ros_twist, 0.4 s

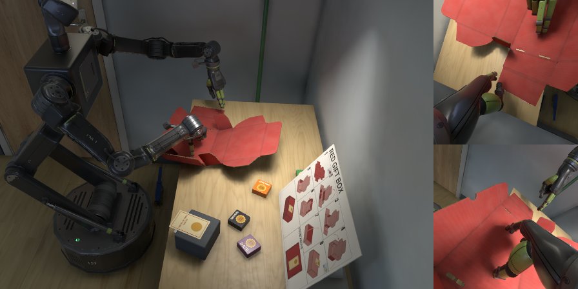R 502 -45 797, 0 0 -100, 5 100 0, 95, tips 12 -4 124, 24 106 124, 6 106 125, -10 40 66, -21 39 60. L 546 251 862, -36 31 -88, -66 59 47, 41, tips 26 -84 89, 18 -141 100, 4 -140 114, -9 -38 59, -21 -38 54. Base. Camera 641 -1244 1888, -2 74 -67, 100 5 2

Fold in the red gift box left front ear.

right_twist: {linear: {x: 0.001, y: -0.002, z: 0.012}, angular: {x: -0.08, y: 0.01, z: 0.00}}
right_gripper: {position: 0.096}
right_thumb: {thumb_x: 0.007, thumb_y: -0.019, thumb_z: 0.000}
right_index: {index_x: 0.000, index_y: 0.000, index_z: 0.000}
right_middle: {middle_x: 0.000, middle_y: 0.000, middle_z: 0.000}
right_ring: {ring_x: 0.000, ring_y: 0.000, ring_z: 0.000}
right_little: {little_x: 0.000, little_y: 0.000, little_z: 0.000}
left_twist: {linear: {x: 0.046, y: -0.053, z: -0.070}, angular: {x: 0.07, y: 0.05, z: 0.20}}
left_gripper: {position: 0.041}
left_thumb: {thumb_x: 0.000, thumb_y: 0.000, thumb_z: 0.000}
left_index: {index_x: 0.000, index_y: 0.000, index_z: 0.000}
left_middle: {middle_x: 0.000, middle_y: 0.000, middle_z: 0.000}
left_ring: {ring_x: 0.000, ring_y: 0.000, ring_z: 0.000}
left_little: {little_x: 0.000, little_y: 0.000, little_z: 0.000}
cmd_vel: {linear: {x: 0.000, y: 0.000}, angular: {z: 0.002}}
